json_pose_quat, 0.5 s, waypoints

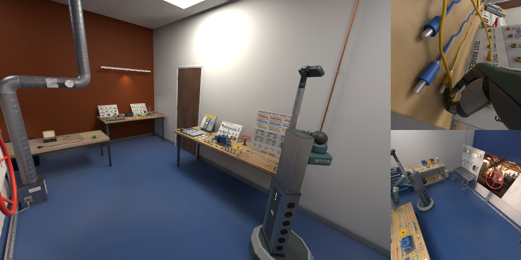R 221 670 794, 58 31 -76, -49 87 -2, 11, tips 15 29 124, 15 66 126, 6 44 74. Base. Camera -861 -1255 1711, -3 96 -28, 100 5 5
{"arm": {"position": [0.221, 0.670, 0.794], "rotation": [0.339, -0.243, 0.905, 0.080], "gripper": 0.011, "thumb": [0.015, 0.029, 0.124], "index": [0.015, 0.066, 0.126], "middle": [0.006, 0.044, 0.074]}, "base": [0.000, 0.000, 0.000]}

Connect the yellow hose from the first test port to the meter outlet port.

{"arm": {"position": [0.220, 0.672, 0.794], "gripper": 0.003, "thumb": [0.015, 0.033, 0.124], "index": [0.016, 0.057, 0.126]}}
